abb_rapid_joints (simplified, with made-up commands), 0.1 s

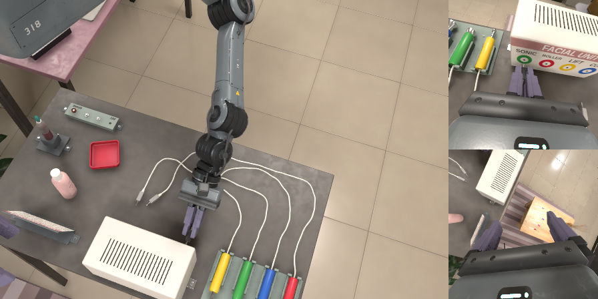R joints 47 115 -53 144 -46 -3 -113, 344 -396 1025, 47 14 -87, 78 -53 34, 94. L joints 40 21 -73 80 -26 -10 -138, 500 -97 767, 28 -75 -59, -94 -35 0, 11. Torso joints 727. Base. Camera 772 -318 1833, -29 37 -88, 77 64 2
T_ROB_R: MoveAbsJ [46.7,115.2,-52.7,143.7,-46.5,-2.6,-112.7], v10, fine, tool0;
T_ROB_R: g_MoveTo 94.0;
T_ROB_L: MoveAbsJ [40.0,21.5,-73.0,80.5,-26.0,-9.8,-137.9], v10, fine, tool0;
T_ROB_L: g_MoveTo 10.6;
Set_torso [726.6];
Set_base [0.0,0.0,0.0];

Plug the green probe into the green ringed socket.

T_ROB_R: MoveAbsJ [46.7,115.2,-52.7,143.7,-46.4,-2.6,-112.8], v10, fine, tool0;
T_ROB_L: MoveAbsJ [40.1,21.1,-73.0,80.2,-25.9,-10.0,-137.9], v40, fine, tool0;
T_ROB_L: g_MoveTo 0.0;
